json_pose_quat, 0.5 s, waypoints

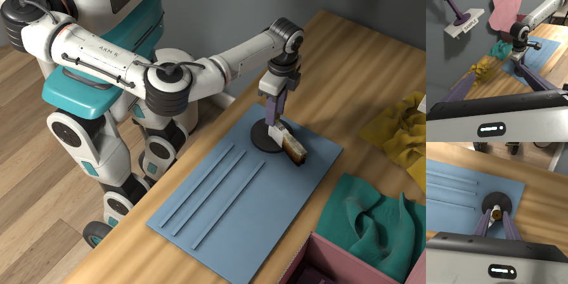R 487 39 97, 0 0 -100, 8 100 0, 35. L 438 252 387, 62 -51 -60, -73 -65 -21, 128. Camera 728 -759 1041, -29 54 -79, 89 46 0
{"right": {"position": [0.487, 0.039, 0.097], "rotation": [0.002, 0.038, 0.999, 0.002], "gripper": 0.035}, "left": {"position": [0.438, 0.252, 0.387], "rotation": [0.095, 0.796, -0.407, 0.438], "gripper": 0.128}}

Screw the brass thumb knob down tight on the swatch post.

{"right": {"position": [0.487, 0.040, 0.097], "rotation": [-0.001, -0.317, 0.948, 0.002]}}
